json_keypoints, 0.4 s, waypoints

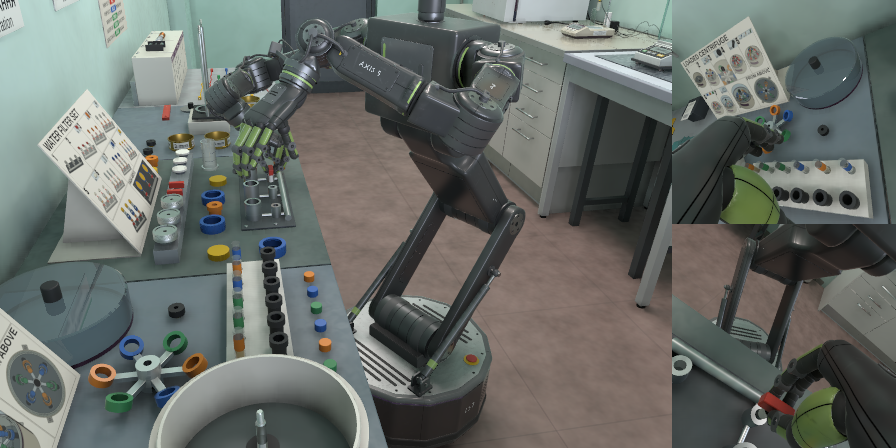R 355 -211 869, 0 -1 -100, -86 50 0, 7, tips 15 37 124, 24 58 125, 6 58 125, -10 43 56, -22 42 51. L 578 120 1045, 0 0 -100, -100 0 0, 96, tips 15 12 123, 21 -106 124, 4 -106 125, -13 -107 122, -28 -104 102. Base. Camera 1082 903 1409, -57 -67 -47, -76 65 1
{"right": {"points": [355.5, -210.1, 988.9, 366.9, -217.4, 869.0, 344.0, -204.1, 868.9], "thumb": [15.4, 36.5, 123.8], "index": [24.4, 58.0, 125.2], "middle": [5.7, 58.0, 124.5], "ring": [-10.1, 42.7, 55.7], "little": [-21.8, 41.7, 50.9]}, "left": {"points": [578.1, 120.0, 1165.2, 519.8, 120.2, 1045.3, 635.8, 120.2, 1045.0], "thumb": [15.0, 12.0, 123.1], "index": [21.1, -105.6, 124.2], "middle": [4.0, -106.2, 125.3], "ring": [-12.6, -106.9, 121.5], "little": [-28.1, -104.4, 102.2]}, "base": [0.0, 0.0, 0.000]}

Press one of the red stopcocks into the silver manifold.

{"right": {"points": [357.9, -205.7, 974.2, 364.2, -212.4, 854.1, 346.6, -202.9, 854.3], "thumb": [17.4, 54.5, 116.8], "index": [21.3, 47.2, 121.3], "middle": [5.7, 49.0, 120.6], "ring": [-10.6, 42.1, 56.0], "little": [-21.5, 41.7, 50.9]}, "left": {"points": [578.2, 119.9, 1165.1, 519.9, 120.2, 1045.3, 635.9, 120.2, 1045.0]}, "base": [-0.1, 0.2, 0.000]}
